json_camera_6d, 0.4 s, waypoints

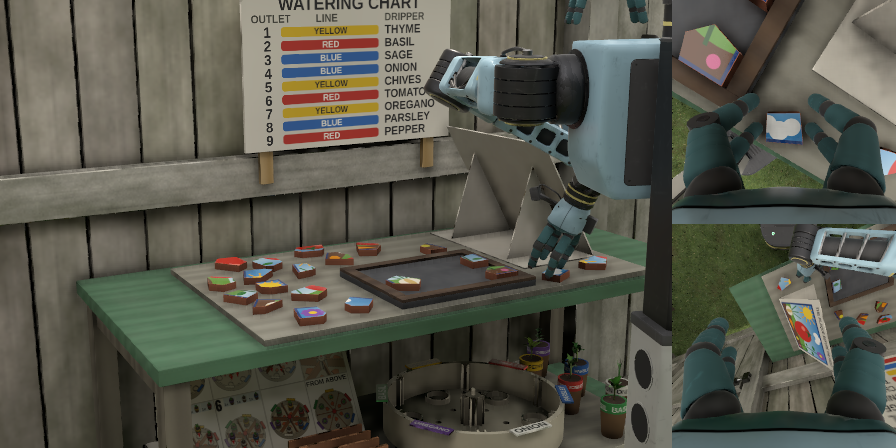R 514 -394 1819, 1 97 23, -99 4 -12, 112, tips 19 -66 131, 19 66 131, -19 66 131, -19 -66 131. L 409 74 1849, -33 85 40, 51 -20 84, 49, tips 19 32 131, 19 -33 131, -19 -33 131, -19 33 131. Base. Camera 545, -1 -97 -23
{"right": {"position": [0.514, -0.394, 1.819], "rotation": [0.122, 0.226, -0.966, -0.992, 0.039, -0.117], "gripper": 0.112, "thumb": [0.019, -0.066, 0.131], "index": [0.019, 0.066, 0.131], "middle": [-0.019, 0.066, 0.131], "ring": [-0.019, -0.066, 0.131]}, "left": {"position": [0.409, 0.074, 1.849], "rotation": [-0.797, -0.479, 0.368, 0.507, -0.199, 0.839], "gripper": 0.049, "thumb": [0.019, 0.032, 0.131], "index": [0.019, -0.033, 0.131], "middle": [-0.019, -0.033, 0.131], "ring": [-0.019, 0.033, 0.131]}, "base": [0.000, 0.000, 0.000]}

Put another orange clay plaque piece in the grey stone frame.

{"right": {"position": [0.514, -0.394, 1.819], "rotation": [0.123, 0.225, -0.967, -0.992, 0.040, -0.116], "gripper": 0.112, "thumb": [0.019, -0.066, 0.131], "index": [0.019, 0.066, 0.131], "middle": [-0.019, 0.066, 0.131], "ring": [-0.019, -0.066, 0.131]}, "left": {"position": [0.409, 0.080, 1.850], "rotation": [-0.796, -0.479, 0.369, 0.509, -0.201, 0.837], "gripper": 0.038, "thumb": [0.019, 0.026, 0.130], "index": [0.019, -0.026, 0.130], "middle": [-0.019, -0.025, 0.130], "ring": [-0.019, 0.025, 0.131]}, "base": [0.000, 0.000, 0.000]}
